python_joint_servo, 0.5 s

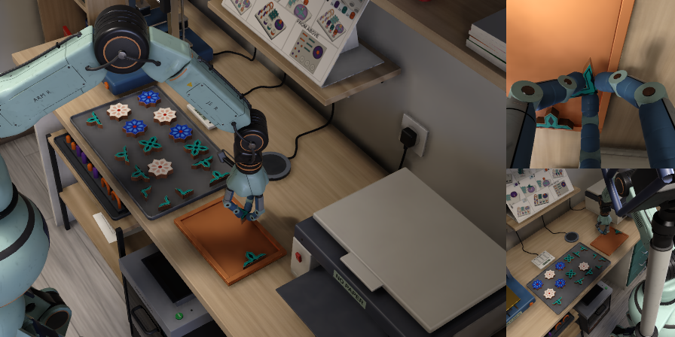R joints 26 46 88 6 41 -9, 486 -245 61, -1 2 -100, 93 -37 -2, 11, tips 0 -14 147, 11 6 147, -12 6 146. Torso joints 288. Base. Camera -240 -1265 1372, 43 59 -68, 82 -57 3
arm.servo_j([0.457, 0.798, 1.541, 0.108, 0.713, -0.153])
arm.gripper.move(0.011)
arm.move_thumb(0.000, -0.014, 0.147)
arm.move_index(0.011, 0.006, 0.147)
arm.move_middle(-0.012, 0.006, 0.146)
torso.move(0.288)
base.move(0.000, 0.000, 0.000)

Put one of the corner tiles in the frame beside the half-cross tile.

arm.servo_j([0.561, 0.947, 1.302, 0.105, 0.802, 0.115])
arm.gripper.move(0.000)
arm.move_thumb(0.000, -0.010, 0.144)
arm.move_index(0.006, 0.003, 0.144)
arm.move_middle(-0.007, 0.004, 0.144)
